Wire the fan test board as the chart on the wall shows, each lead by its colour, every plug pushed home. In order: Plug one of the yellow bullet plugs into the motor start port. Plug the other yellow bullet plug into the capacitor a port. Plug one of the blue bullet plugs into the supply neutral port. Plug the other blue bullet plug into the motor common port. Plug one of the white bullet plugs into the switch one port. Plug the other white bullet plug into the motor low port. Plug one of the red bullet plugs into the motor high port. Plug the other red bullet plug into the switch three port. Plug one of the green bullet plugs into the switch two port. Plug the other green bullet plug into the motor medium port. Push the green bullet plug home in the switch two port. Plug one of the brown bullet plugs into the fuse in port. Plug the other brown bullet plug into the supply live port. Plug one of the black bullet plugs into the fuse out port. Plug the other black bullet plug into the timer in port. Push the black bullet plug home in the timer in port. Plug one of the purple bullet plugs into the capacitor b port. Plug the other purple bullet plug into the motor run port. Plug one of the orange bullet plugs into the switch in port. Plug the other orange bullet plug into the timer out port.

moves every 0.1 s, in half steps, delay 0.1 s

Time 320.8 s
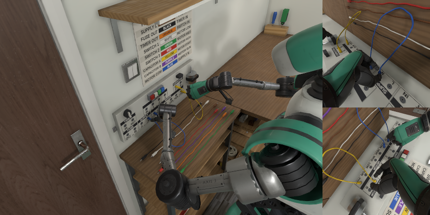C540 R527664476479547586410524465008t515531625i515563625m506543574r490541566l479539559e637657457 L476677443425556536438459433004t515466623i516439625m506456563r490457556l478458551e496646327

R520500522503522517500 L533450457516466504500i499499501m500501507r500501504l500501503
R520500522503522517500 L517474467520466505500m500500504r500503504l501502506
R520502522503522517500 L506498476523470505500t500501500m500500503r500502504
R520502522505522515500 L501510482524470506500m500500502l500500503
R520500522503524517500 L498512484524470506500m500500502r500500502l500500502
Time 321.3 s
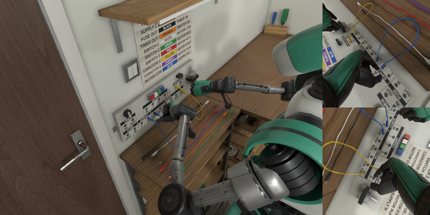C540 R533665482490543590402510484008t515531625i515563625m506543574r490541566l479539559e642661453 L482669433415548522461471413007t515469624i515437626m507457569r490461563l478461558e499652320

R522500521502524516500 L498514484524472506500m500500502r500500502
R522500521502522516500 L498514484526472508500m500500502
R520498522503522517500 L499514483526470508500m500500502
R520500522503522517500 L499514483526470508500m500500502r500499501
R522500523503522517500 L498514484524472509500m500499502
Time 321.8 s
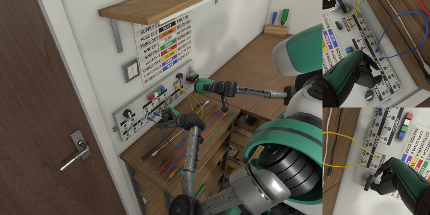C540 R539664488503541591400495506008t515531625i515563625m506543574r490541566l479539559e643665449 L481673428408539508488492401007t515469624i515437626m507457572r490461565l478461559e507662318

R522500523505524515500 L497516486523472508500
R520500522503524517500 L495514485524472506500
R520500522503522517500 L497514483524470506500
R522500523503522517500 L497514483526470508500
R521502525502522516500 L497514486524472509500e525518515
